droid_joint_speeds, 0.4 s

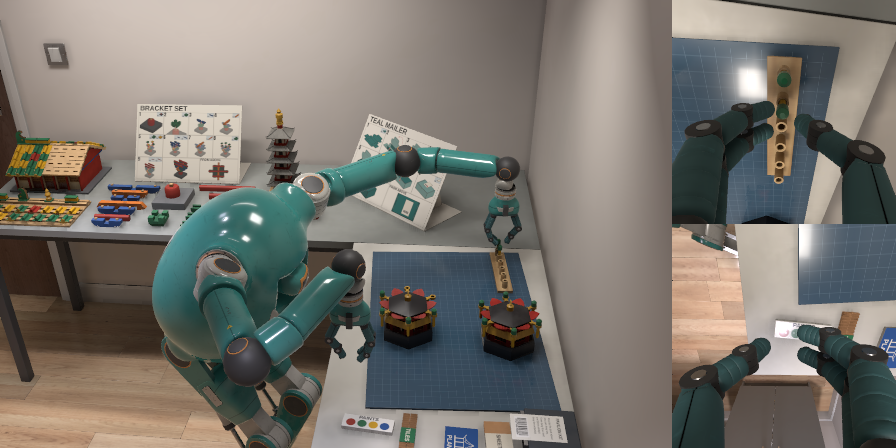R joints 100 77 -45 127 -76 104 -125, 406 -205 923, 0 0 -100, 94 35 0, 24, tips 0 -21 145, 12 20 146, -12 20 147. L joints 97 83 -65 57 95 -91 -162, 580 535 846, 0 0 -100, 94 35 0, 18, tips 0 18 145, 12 -17 146, -12 -17 146. Torso joints 357. Base. Camera 944 -1391 2008, -37 78 -50, 91 41 -3

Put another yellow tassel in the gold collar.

[0.00, 0.00, 0.00, 0.00, 0.00, 0.00, 0.00, 0.81, 0.000, 0.000, 0.000, 0.000, 0.000, 0.000, 0.000, 0.000, 0.000, -0.03, -0.02, 0.00, -0.02, 0.00, 0.03, -0.01, 0.90, 0.000, -0.010, 0.000, 0.000, 0.010, -0.001, 0.000, 0.012, 0.000, 0.000, 0.000, 0.000, 0.000]
